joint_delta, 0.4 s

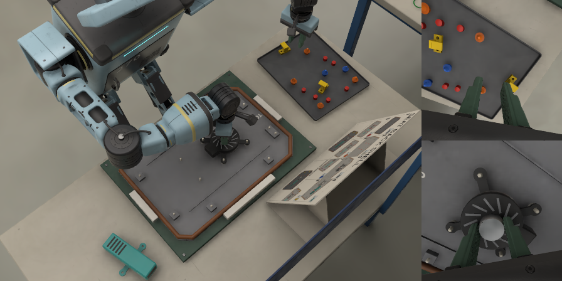R joints 113 7 -92 91 -92 87 -140, 458 40 53, 0 1 -100, 69 -72 -1, 35. L joints 135 83 -101 119 96 -97 -43, 392 422 138, 1 1 -100, -98 -18 -1, 28. Torso joints 418. Base. Camera 1037 -492 1438, -38 31 -87, 67 74 -3

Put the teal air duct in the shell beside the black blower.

R502500502500502501500517 B500500500
